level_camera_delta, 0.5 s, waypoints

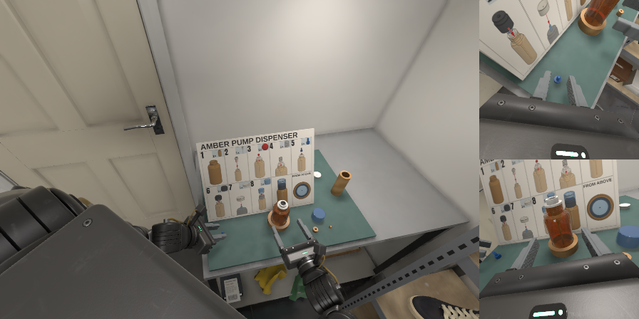R 159 657 324, -28 12 95, 96 0 29, 84. L -69 676 315, 58 71 41, 58 0 -82, 33. Base. Head 33 46. Camera 739, 0 72 70, 100 0 0

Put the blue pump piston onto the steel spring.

R500500500 L512520506 B500500500
